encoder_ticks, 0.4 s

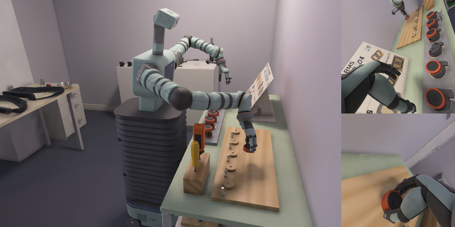R joints 73 63 -70 89 90 -116 154, 570 -366 89, 1 0 -100, 31 -95 0, 43, tips 13 10 104, 20 65 105, 6 66 105. L joints 2 105 3 128 117 -48 3, 392 299 180, 0 0 -100, -71 71 0, 66, tips 13 0 105, 20 -78 106, 5 -79 106. Torso joints 226. Base. Camera 542 -1339 661, -29 87 -40, 96 29 -5
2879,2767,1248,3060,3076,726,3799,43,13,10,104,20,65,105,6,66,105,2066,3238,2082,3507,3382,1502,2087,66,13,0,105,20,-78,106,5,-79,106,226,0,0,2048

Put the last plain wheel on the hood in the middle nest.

2912,2771,1241,3293,3098,674,3814,28,14,31,100,19,55,103,5,54,102,2069,3238,2079,3506,3383,1502,2086,66,13,0,105,20,-79,105,5,-79,106,226,0,0,2048
